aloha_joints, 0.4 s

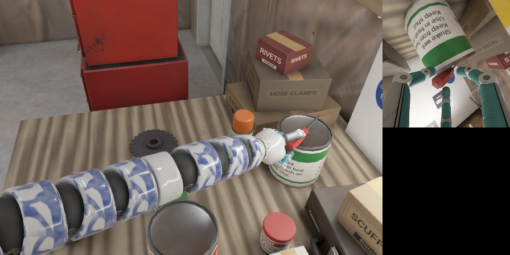R joints 108 19 -20 4 4 -5 -56, 414 -1143 188, 42 -82 -38, 59 -7 80, 48, tips 0 -32 147, 27 16 146, -27 16 146. Torso joints 769. Camera -178 -731 815, 74 -17 -65, -22 -98 1
[1.882, 0.329, -0.348, 0.071, 0.068, -0.080, -0.982, 0.34, 0.000, -0.032, 0.147, 0.027, 0.016, 0.146, -0.027, 0.016, 0.146, 0.769]

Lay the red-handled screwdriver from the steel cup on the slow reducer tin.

[1.960, 0.278, -0.394, 0.132, 0.013, -0.145, -1.073, 0.34, 0.000, -0.032, 0.147, 0.028, 0.017, 0.146, -0.028, 0.016, 0.147, 0.769]
